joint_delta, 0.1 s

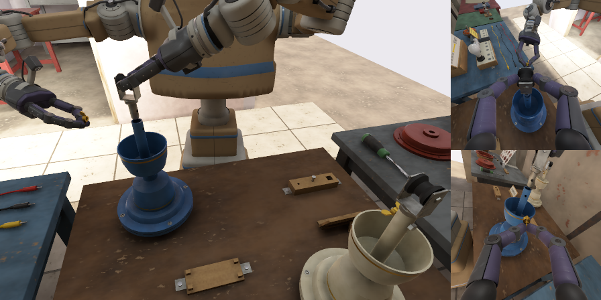R joints 66 82 -61 106 -32 43 137, 419 -277 983, 30 89 -33, 93 -20 31, 0, tips 0 -6 146, 0 7 147. L joints 106 -2 -78 50 -54 41 156, 445 -146 1086, -16 -86 -48, -98 18 0, 23, tips 0 20 145, 0 -20 146. Torso joints 394. Base. Camera 889 9 1263, -79 3 -61, 4 100 1

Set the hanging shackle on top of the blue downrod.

Rt500510495i500485493 L498503503505500496500485t500478490i500532484 B500500500
